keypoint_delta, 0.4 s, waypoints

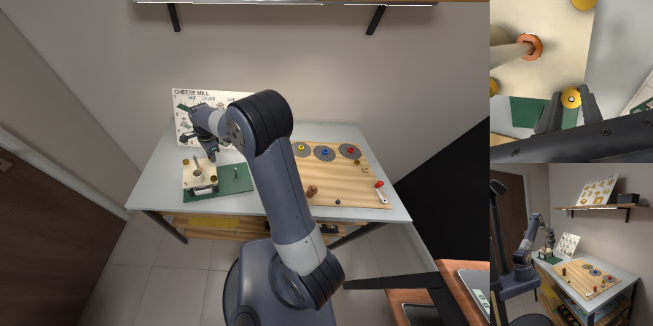R -150 561 474, 0 100 0, -57 0 82, 25. Base. Camera 679, 0 78 62, 100 0 0

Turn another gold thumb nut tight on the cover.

R501500501463500499537500500 B500500500
